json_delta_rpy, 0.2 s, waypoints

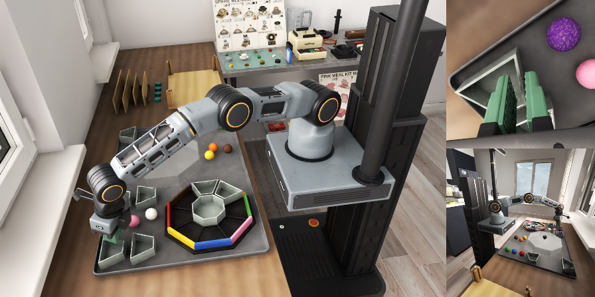R 665 248 56, 17 -7 -98, -38 -92 0, 14. Base. Camera 419 869 753, -7 -80 -59, -99 12 -5

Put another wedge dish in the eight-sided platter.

{"arm": {"position": {"x": 0.2, "y": 0.2, "z": -15.0}}}
